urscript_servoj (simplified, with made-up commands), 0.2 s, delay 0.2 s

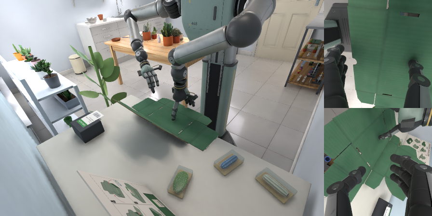R joints 53 80 -97 130 -6 -3 56, 410 -149 916, 40 73 -55, 30 46 83, 50, tips 0 -34 145, 23 33 146, 0 33 146, -23 33 146. L joints 87 15 -115 106 -66 -5 -3, 392 40 824, -8 0 -100, 100 -5 -8, 126, tips 0 74 146, 23 -74 146, 0 -74 147, -23 -74 147. Torso joints 771. Base. Camera 999 487 1386, -58 -57 -58, -66 75 -9
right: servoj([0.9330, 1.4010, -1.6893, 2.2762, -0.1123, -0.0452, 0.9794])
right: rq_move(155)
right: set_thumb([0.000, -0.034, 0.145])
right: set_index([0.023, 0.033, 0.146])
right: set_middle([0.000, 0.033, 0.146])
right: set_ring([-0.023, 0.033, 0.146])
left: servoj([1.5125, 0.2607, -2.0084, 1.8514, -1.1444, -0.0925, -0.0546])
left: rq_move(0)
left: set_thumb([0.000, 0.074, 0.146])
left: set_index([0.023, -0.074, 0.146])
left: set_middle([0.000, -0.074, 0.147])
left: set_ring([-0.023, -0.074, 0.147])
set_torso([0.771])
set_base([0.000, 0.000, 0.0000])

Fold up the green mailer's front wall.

right: servoj([0.7052, 1.3446, -1.9025, 2.2802, 0.2939, 0.0121, 0.6311])
right: set_thumb([0.000, -0.035, 0.145])
right: set_index([0.023, 0.033, 0.147])
right: set_middle([0.000, 0.033, 0.147])
right: set_ring([-0.023, 0.033, 0.147])
left: servoj([1.4869, 0.2475, -2.0177, 1.7826, -1.1445, -0.0070, -0.1120])
left: rq_move(21)
left: set_thumb([0.000, 0.048, 0.152])
left: set_ring([-0.023, -0.075, 0.146])
set_torso([0.770])
set_base([0.000, 0.000, 0.0001])
